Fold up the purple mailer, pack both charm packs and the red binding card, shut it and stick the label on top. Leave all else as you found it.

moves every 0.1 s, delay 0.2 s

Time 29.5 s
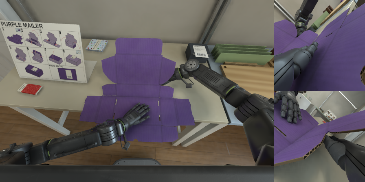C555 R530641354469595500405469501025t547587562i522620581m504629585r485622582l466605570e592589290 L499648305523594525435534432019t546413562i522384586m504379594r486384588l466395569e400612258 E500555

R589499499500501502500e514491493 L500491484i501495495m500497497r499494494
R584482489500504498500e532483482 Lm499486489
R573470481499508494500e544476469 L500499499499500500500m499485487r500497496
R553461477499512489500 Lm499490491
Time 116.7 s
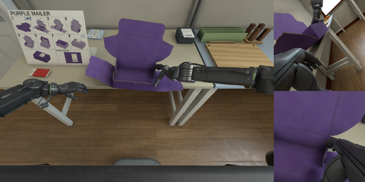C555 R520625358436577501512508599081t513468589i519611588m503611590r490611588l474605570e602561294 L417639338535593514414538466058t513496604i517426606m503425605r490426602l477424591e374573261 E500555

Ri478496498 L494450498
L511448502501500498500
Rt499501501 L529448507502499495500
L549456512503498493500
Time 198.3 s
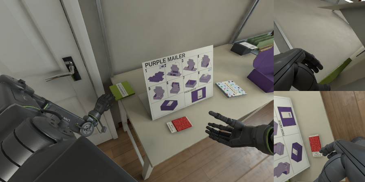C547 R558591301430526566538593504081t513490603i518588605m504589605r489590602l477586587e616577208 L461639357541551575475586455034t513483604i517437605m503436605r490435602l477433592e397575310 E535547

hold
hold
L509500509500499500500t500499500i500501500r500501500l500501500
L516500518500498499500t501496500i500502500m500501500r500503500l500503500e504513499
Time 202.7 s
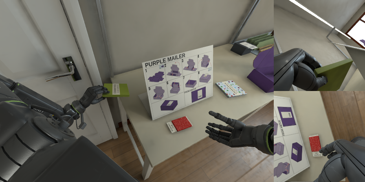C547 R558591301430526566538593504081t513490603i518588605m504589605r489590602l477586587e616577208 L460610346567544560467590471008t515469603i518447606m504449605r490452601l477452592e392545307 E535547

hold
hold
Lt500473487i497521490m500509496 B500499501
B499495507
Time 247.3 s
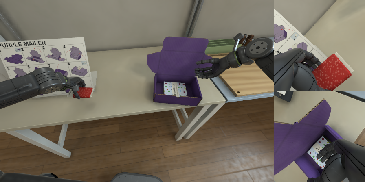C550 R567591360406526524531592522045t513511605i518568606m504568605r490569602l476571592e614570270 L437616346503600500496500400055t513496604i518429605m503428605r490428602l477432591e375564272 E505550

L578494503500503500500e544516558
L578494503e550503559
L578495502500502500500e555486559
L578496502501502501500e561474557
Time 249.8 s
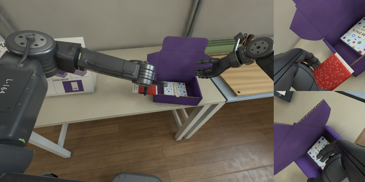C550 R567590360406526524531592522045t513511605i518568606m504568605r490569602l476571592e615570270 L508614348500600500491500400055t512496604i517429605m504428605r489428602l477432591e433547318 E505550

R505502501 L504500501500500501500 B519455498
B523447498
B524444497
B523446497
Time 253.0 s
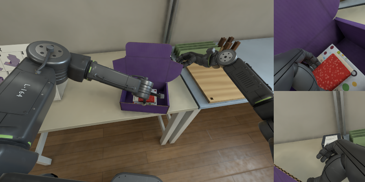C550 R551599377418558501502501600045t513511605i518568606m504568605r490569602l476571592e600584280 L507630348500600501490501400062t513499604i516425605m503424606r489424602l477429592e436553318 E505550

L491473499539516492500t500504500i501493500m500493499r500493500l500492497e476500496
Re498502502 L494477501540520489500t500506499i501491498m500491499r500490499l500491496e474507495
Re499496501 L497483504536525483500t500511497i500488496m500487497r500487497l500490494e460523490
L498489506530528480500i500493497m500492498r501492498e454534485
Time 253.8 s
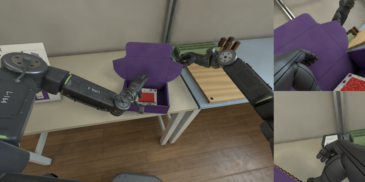C550 R551599377418558501502501600045t513511605i518568606m504568605r490569602l476571592e601583280 L506619353537575555466566433081t513514601i517407602m503406603r490406600l477412586e418561313 E505550

hold
L500510502
Lt500503499
Lt500505498l500498499
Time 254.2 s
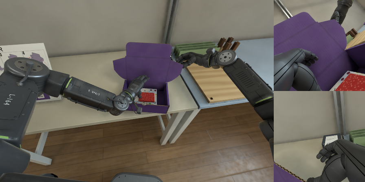C550 R551599378418558501502500600045t513511605i518568606m504568605r490569602l476571592e601584282 L506621355538575554465565433081t513511602i517407602m503406603r490406600l477411585e417563314 E505550

L501508503502500499500t500506498
hold
Lt499507498l499497498
Lt499507498
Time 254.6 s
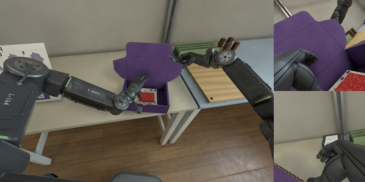C550 R551599378418558501502501600045t513511605i518568606m504568605r490569602l476571592e601584282 L506621355538576553465565432081t513511602i517407602m503406603r490406600l477410584e417563314 E505550

Lt499508497
R500500501 L501509502
R499500502 Lt499508496
Lt499509496
hold
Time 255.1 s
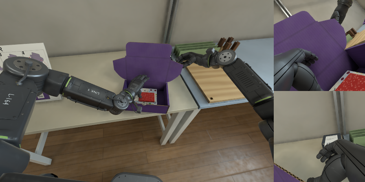C550 R551599378418558501502501600045t513511605i518568606m504568605r490569602l476571592e601584282 L506621355538576553465565432081t513512602i517407602m503406603r490406600l476407583e417563314 E505550

Lt499509497
Lt499510496
Lt499510496
R500501498
R500502494 Lt499511495
R498502484499498500500
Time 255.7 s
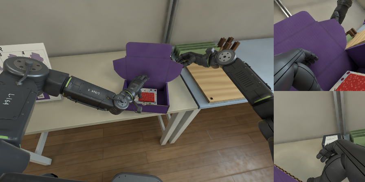C550 R551599378418558501502501600045t513511605i518568606m504568605r490569602l476571592e601584282 L506621355538576553465565432081t513513602i517407602m503406603r490406600l476407583e417563314 E505550

R494503471498495500500
R489503464497492500500 Lt499511495
R485504466497491500500t500499500
R481504474497490500500 Lt499512494r499499499
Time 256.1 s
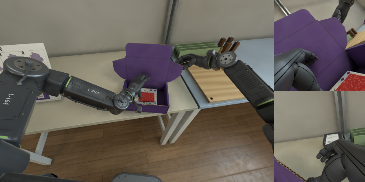C550 R550599372418558498499502600044t513512605i518568606m504568605r490569602l476571592e605585276 L506621355538576553465565432081t513513602i517407602m503406603r490407601l476407583e417563314 E505550

R478504482497491500500t500495500
R476503489496492500500t500494500 Lt500512494r498498499
R476502494t500493500 Lt501511495r498497499
R477501498498497500500i500499500m500499500r500499500l500499500 Lt501510495
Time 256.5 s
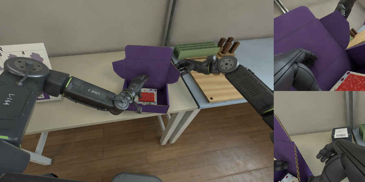C550 R544601363419558488488505599042t513514604i518568606m504568605r490569602l476571592e605586275 L506621355538575554465565433081t512512602i517407602m503406603r490408600l476407583e417563314 E505550

R479500501498500500500 Lt502510495
R481499504499502500500t501501501r500496500l500496500 Lt503510495r499497499
R485499505500505500500t502514499i500494499m500497499r500494500l500494499 Lt501509495
R488498506502506500500t503527495i500487498m500494499 Lt503509496
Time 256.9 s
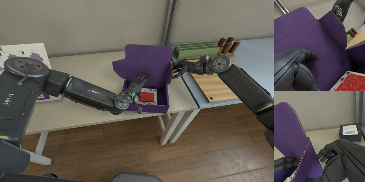C550 R537601362420557483485508599046t512509604i518568606m504568605r490568602l476570592e603586278 L506621355537576553465565433081t512512601i517407602m503406603r490407600l476407583e417563314 E505550

R490498506502507500500t504538488i499481496m500491498
R491497506502507500500m500492498 Lt503510496r499499500
R492497507502508501500t503522491i500480495m500490498r500497500l500498500
R494497506503507501500t502513495i500480494m500490498r500492500l500492500 Lt499509496
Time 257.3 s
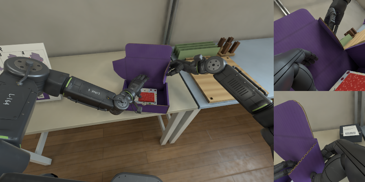C550 R533601364419557490492507599015t513533600i517560604m504561604r490563602l476564591e602586278 L506621355537576553464565433081t512512601i517407602m503406603r489405599l476407583e417563314 E505550

R495497505504506501500t502510497r500491500e502497500 Lt502510496r500499500
R496497502504504500500t502512495i500484495l501493500e502497499 Lt501510496
R496496501503503500500m500496500r500495500l501495500 Lt503510496r500500501
R496497500502502500500t503516492i501485495m500495500r500496500l500496500 Lt502510496
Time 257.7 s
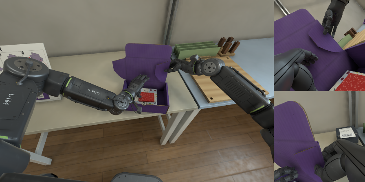C550 R532600366418557498500504600001t513538600i516551603m504552602r490555602l476557591e603585278 L506621355537576554465565433081t512512601i517407602m503406603r489405600l476407583e417563314 E505550

R496497499t503517491i501483494m500494499r500496500l500496500 Lt502510496
Rt504519490i500482493m500493498r500496500l500497500 Lt503510496
R496498499m500492498r500495498l500497500 Lr500499499
R496498499500500500500t504521489i500482492m500492497r500494498l500497500
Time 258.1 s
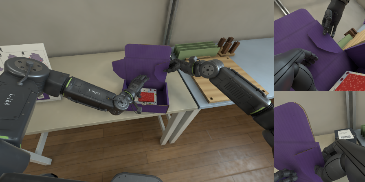C550 R531600366418557501503502600000t512538600i518550604m503551604r490551603l477552591e603586277 L506621355537576554465565433081t511512601i517407602m503406603r489407601l476407583e417563314 E505550

Ri503481492m501492497
Rt506522488l500498500 Lt504511495r500498499
R497499500
Lt502511495
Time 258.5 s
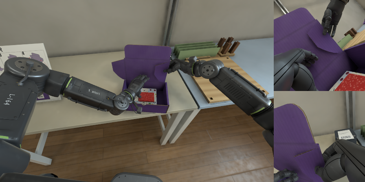C550 R531600366418557502503502600000t511537601i517549604m503550604r489550602l477549591e603586277 L506621355537576554465565433081t511512601i517407602m503406603r490407601l476407583e417563314 E505550

Ri495484493m500492497 Lt504511495
Lt503511496r499497499
Rt505523487i497483492r501495498
Rt507524487i502481491m501491496l500499500 Lr499496498
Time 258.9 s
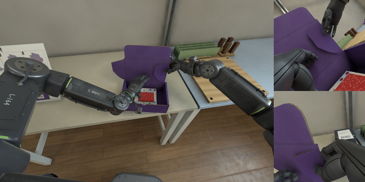C550 R531600366418557502503502600000t510537601i514549604m503550604r489550602l477548591e603586277 L506621355537575554465565433081t511511601i517407602m503406603r490407600l476407583e417563314 E505550

Lt500511495
Lt504512495
Lt504511495
Rt506524487i497482492
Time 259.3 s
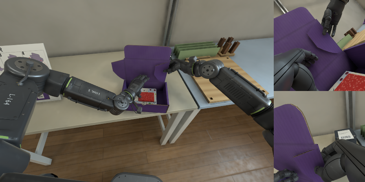C550 R531600366418557502503502600000t511537602i520548605m504549604r490549602l477547591e603586277 L506621355537576554464565433081t511511601i517407602m503406603r489407600l476407583e417563314 E505550

Lr500496499
Lr500495499
hold
Lt502511495r499495499
Lt504512495
Lt500511495r499495498
Lt504512496
Rt507523487i499481491m500490495 Lt500511495
Lt504512495
Lt500511495
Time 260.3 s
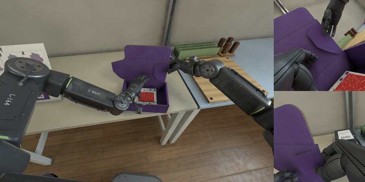C550 R531600366418557502503502600000t511537602i518549605m504549604r490549602l477547591e603586277 L506621355537576554465565433081t510511601i517407602m503406603r490407600l476407583e417563314 E505550

Lt504512495r499495498
Lt505512495
Lt504512495
Lt505512495
Rt504515493i497489495m500494497r500497499 Lt504511495r499494498
R497499500501499500500t501503499i499498499m500499499r500499500 Lt503511495
R498499501502499500500t500499500i500501500m500501500r500501500l500501500 Lt504511495
R498499501501498500500t500498500i501501500m500501500r500502500l500502500 Lt504512496
R499500501499497500500t501500500r500501500l500501500
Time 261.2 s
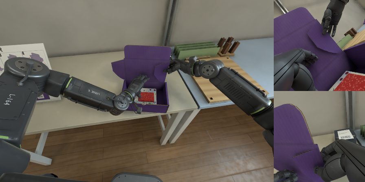C550 R531600366418557502503501600001t511536602i520550605m504550604r490550603l477547591e603586277 L506621355537576554465565433081t511511601i517407602m503406603r490406600l476407583e417563314 E505550

R501501500496495500500t501500500i501500500m500501500r500501500l500502500 Lt504512496
R502502499495493500500t501496500i501503500m500504500r500504500l500506500 Lt503512495r499496498
R504503496494491500500t502486501i499510499m500511500r500511499l500512501 Lt501511495
R507503494494491500500t502489501i498504499m499506500r500506499l500508500 Lt503512495
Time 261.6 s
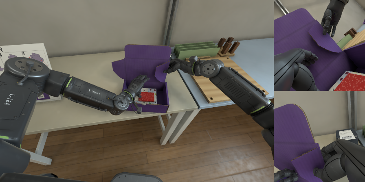C550 R532600366418557496498504600009t511532603i522554606m504554605r489553603l477550591e602586278 L506621355537576554464565433081t511511602i517407602m503406603r490405600l476407583e417563314 E505550

R510503493494491500500t502484501i498507499m499510500r500507499l500509500 Lt504512495r499497498
R513502493495493500500t501493501i496503499m499504500r500502500l500506500 Lt503512495r499498499
R518502493496494500500t500491501i496508499m500509500r500507500l500510500 Lt500511495r499499499
R520501494t499492501i496510499m500509500r500509500l501511500 Lt503512495
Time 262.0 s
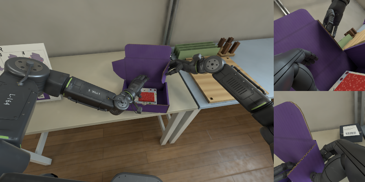C550 R534601364419556485488510599033t513518604i520563605m504564605r489561602l476560592e602585279 L506621355538576554465565433081t512511602i517407602m503406603r490404599l476407583e418563314 E505550

R514501496i497509499m500508499r500508500 Lr499499500
R507500498t500496500i498506500m500502500 Lt499511495r499500501
Ri501499501m500498500l500501500 Lt503511495r500502501
Ri502495501 Lt500511495r501503501
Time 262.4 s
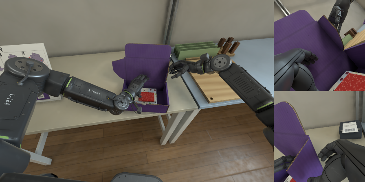C550 R540601361419556480484512598052t512510605i515574604m503573605r489570602l477572592e604585277 L506621355537576554465565433081t511511602i517407602m503406603r489403598l476407583e417563314 E505550

Lt503511495
Rm500499500 Lt504511495
Ri501498500
R499500500 Lt502511496
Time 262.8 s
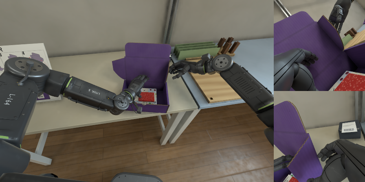C550 R540601361420556480484512598049t513509605i517571605m503571605r489570602l477572592e604585277 L506621355537576554465565433081t512511601i517407602m503406603r490406600l476407583e417563314 E505550

Lt503511496
Ri501498501
Lt500511495
Lt503511495
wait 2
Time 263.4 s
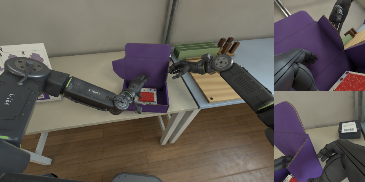C550 R540601361420556480484512598049t513509605i518570606m504570605r489570602l477572592e604585277 L506621355537576554465565433081t512511601i517407602m503406603r490406600l476407583e417563314 E505550

hold
Lt500511495
Lt502511495
Ri500499499 Lt504511496
Lt503511496
hold
Lt503511495
Lt502511495
Lt499511495
Lt503512495
hold
Lt500511495
R501500500 L500507500501500499500t502512495i500502501m500503501r500502501l500505503
R507500498i499499501 L499502497497499501500t501503500i500504502m500505502r500504502
R514500493t500497500i499502501m500503500r500503500l500503500 L495494492493499503500t501499502i500506503m500507502r500507502l500506504
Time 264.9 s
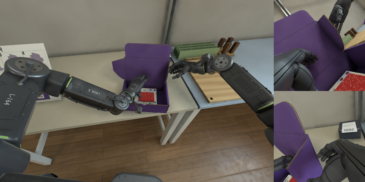C550 R540601361420556480484512598049t513509605i518570605m504570605r489570602l477572592e604585277 L506621355538576554465565433081t511511601i517407602m503406603r490406600l476408583e417563314 E505550

R517497472502500498500t500491500i500509500m500508500r500509500l500505499 L480479484493499501500t501499502i500511503m500511502r500511502l501507504
R514494448505501496500t500486500i500514500m500513500r500514500l500509497e535488455 L463463478495499498500t501498502i500510502m500511501r500511501e452480478
R501490430512502489500t500483498i500515499m500517500r500514500l501509496 L447454478496498493500t500493502i500510501m500512500r500513500l501506503
R484489427520502483500t500484496i500515496m500516498r500513498l500514493 L439453484495498489500t500489501i500510499m500511499r500512500l500508503
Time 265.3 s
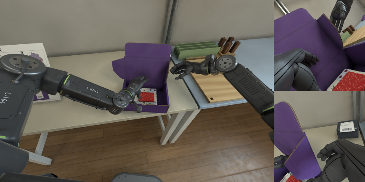C550 R545601353421558482485511598064t513501605i517578606m503578605r489578602l477577591e610583267 L500616350535581548464559427080t512510603i517418606m503418606r490417602l477417588e410557309 E505550

R464492440528502478500r500511498l500510495 L439458496492498485500t500489501i500510500m500511500r500511500l500509503
R449495457533501476500r500507498 L441464505490498483500t500488500i500508500m500505500r500505500l500509502e444488443
R438500477537502474500l499503498e478542513 L442468514487499481500t500489500m500504500r500503500
R433505495541504474500i500501500l499502498e454570528 L440470524484500478500t500492500i500504499m500502499l500503500
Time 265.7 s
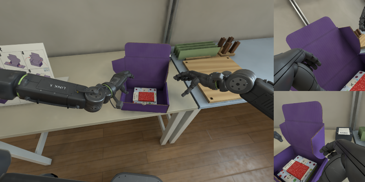C550 R539599335434575500489490599081t513487602i517591602m503593604r489592601l477589585e619577255 L483602348544579543473558423058t513499605i517429605m503429605r490429602l477425591e387552293 E505550

R435513514542506476500e437579531 L439474535479501476500t500500499i500501500m500501500
R443523529538506479500 L442479547474503476500t500498500
R456536540530505483500 L455488558469506478500t501489499i500505500m500503500
R473546547520503488500 L473497568466507481500t500497500i501500500m500501500e537470549
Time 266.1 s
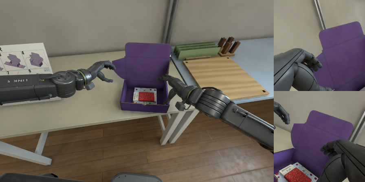C550 R519602335459582540483450585081t513485601i517593602m503594603r489594600l476591583e602600264 L463593356564572527487545412047t513492604i517433605m503432605r490431602l477430592e377549278 E505550

R488546544512502493500 L498507568468507486500m500499500e555479566
R498538534 L524517561474505492500i500497500m500498500e564496567
R502527520 L541522545483503497500m500499500
R502519508 L545522527491502499500
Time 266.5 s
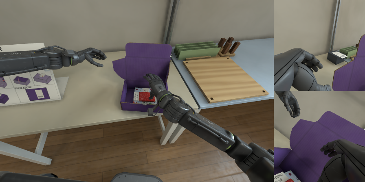C550 R510615351472575560479434572081t513485601i517593602m503594603r489594600l476591583e589611266 L456592378580560495485511402043t513488604i518433606m503432605r490431602l477430592e393542297 E505550

R502513502 L535516513496500500500t500501500
L520510504
hold
Rt500496499
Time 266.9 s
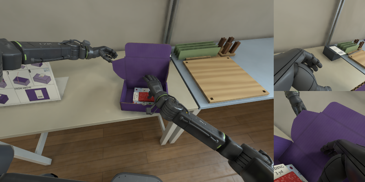C550 R510621355472575561479434572081t513488602i517593602m503594603r489594600l476591583e587612266 L468599388581557485482499402045t513489604i517432605m503432605r490431602l477430592e405545308 E505550

Rt500495499
Rt500494498
hold
Rt499493497 L501500500
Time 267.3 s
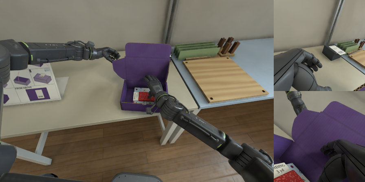C550 R510621355472575560478435572081t513489602i517593602m503594603r489594600l476591583e587611267 L469600388581557486483499401045t513489604i517432605m503432605r490431602l477430592e406546308 E505550

Rt499492497 L501500501
hold
Rt499491497
L501501500
Rt499490496
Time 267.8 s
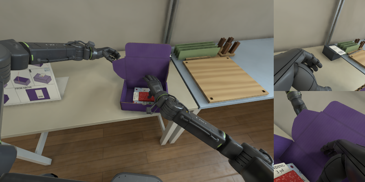C550 R510621355472575560478435573081t513488602i517593602m503594603r489594600l476591583e587611267 L470600389581557486483499401045t513489604i517432605m503432605r490431602l477430592e406546308 E505550

hold
L501499498
Rt499489495 L501498491
L500498481500501500500
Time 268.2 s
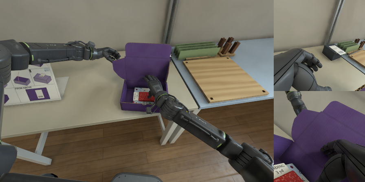C550 R510621355472575560478435572081t513488602i517593602m503594603r489594600l476591583e587611267 L470600388581557486483499401045t513489604i517432605m503432605r490431602l477430592e406546308 E505550

Rt499488495 L500499469499504501500
Rt499488494 L502501460498507501500
L507503460497509501500
L511504466497510501500
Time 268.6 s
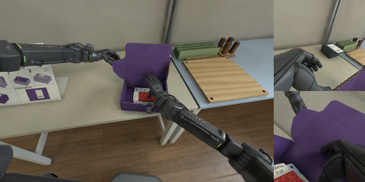C550 R510620355472575560478435572081t513488603i517593602m503594603r489594600l476591583e588611267 L470600379580558483480499402044t513489604i517432605m503432605r490431602l477430592e401543304 E505550

Rt501487493 L516504475497510501500
Rt500486493 L520503481497509501500t499506501
Rr499502500 L522502487497506501500
Rt501487494r499503500 L523501491497504501500m500501500r500501500l500501500
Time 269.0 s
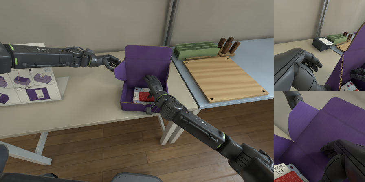C550 R510621355473575561478434572081t512488602i517593602m503594603r490592600l476591583e587612267 L474601369577558472469495405041t512486604i517432605m503432605r490431602l477430592e400541303 E505550

R501508501t500489494 L522500495498501500500t501504500
Rt503490494r500503499 L520499498498499500500t501499500i500503500m500503500r500503500l500502500
Rt502491494 L517499500500496500500t502494500m500501500r500506500l500505500
Rt502492495 L514498502501494500500t503480497i500510499m500504499
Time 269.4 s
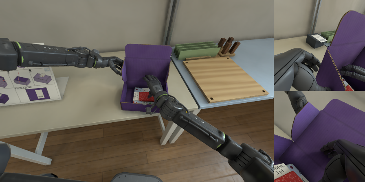C550 R510621355473575560478434572081t512488601i517593602m503594603r489593601l476591583e587612267 L481601367576557468467492406046t511490605i517432605m503433605r490432602l477431592e403540305 E505550

Rt503492496r500502499 L512498503502493499500t504467491i500517497m500507498
Rt504493496 L511497504502493499500t505465488i500519496m500509498
L509497505502493499500t504472489i500519495m500509498l500501500
Rt504493497 L508496505502493499500t503483494i500521494m500510499r500506500l500507500
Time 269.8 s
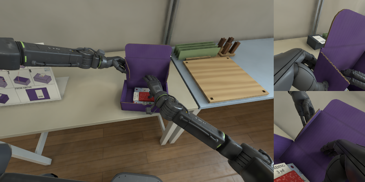C550 R510621355473575560478434572081t511488600i517593602m503594603r490595600l476591583e587612267 L485601368578557475474493404016t512468601i517440605m503439604r490437602l477435592e404540306 E505550

L506496504503494499500t502489496i500521493m501510498r500509500l500509500
Rt504491498 L505496502504494499500t501490496i500520493m501509498r500509500l500509500
Rr499500500 Lt501492496i500514495m500505499
Rt504490497 L503497499502497500500t502487494i500515495m500506499r500505500l500505500
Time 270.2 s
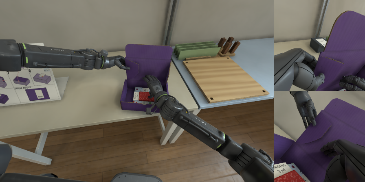C550 R510621355473575560478434572081t511489600i517593602m503594603r490595600l476591583e587611266 L487600370580557482481496402001t513462600i517449603m504448603r490445602l477443592e403542305 E505550

Rt504489496 L503497499t503484492i500516494
Rt500489496 L503497498501499500500t503482491i500517493m500507498r500504500l500504500
Rt501488496 Li500517493m500508497r500505498l500503500
Li500518493r500506498l500503500
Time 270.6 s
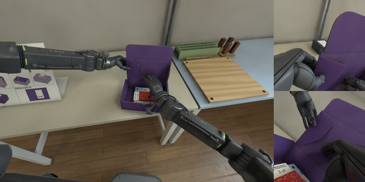C550 R510621355473575560478434572081t510489601i517593602m503594603r489594600l476591583e588611266 L487600370580558486484498401000t512463601i517450604m503449604r490449603l477449592e402542305 E505550

Rt505488495 Lt504481490i499518492m501509497
Lt504479489l500502500
hold
Rr500503499 Lt504476487i491515493
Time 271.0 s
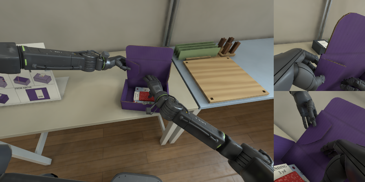C550 R510621355473575561478434572081t510489601i517593602m503594603r490593600l476591583e587612266 L487600370580558486484498401000t512465602i525453604m503451604r489450602l477451592e402543305 E505550

Rt501488495
Rt505488495 Lt505476487i491516492m500508496r501505498
Rr500504499
Lt505479490i492517492m500507497r501504498
L502498499501500500500t502491497i498506498m501503499r500502499
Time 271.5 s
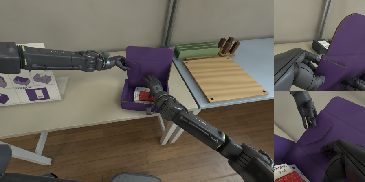C550 R510621355473575561478434572081t510489601i517593602m503594603r490592600l476591583e587612266 L488600370580558486484498401000t511465602i523453604m503451604r490451602l477452592e402542305 E505550

Rt503488495r499504499 L501498499502500500500t501501500i503500500m501500500r499500500
Rr499505498 L500499500502501500500t501501500m501499500r500499500l500499500
Rt505488495 L500499501501502500500t501500499m500501499r500501500l500499500
Rt503488495 L499500500498504500500i501501499m500501499r501500500
